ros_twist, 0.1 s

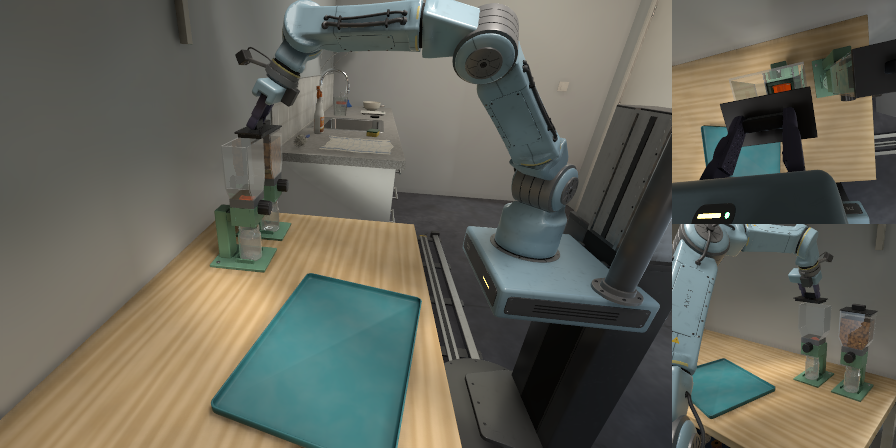R 725 116 1179, 50 1 -86, 0 -100 -1, 42. Camera 483 841 1291, 9 -90 -43, -99 -11 4

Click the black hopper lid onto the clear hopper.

twist: {linear: {x: 0.044, y: -0.002, z: -0.012}, angular: {x: 0.00, y: 0.00, z: 0.00}}
gripper: {position: 0.034}
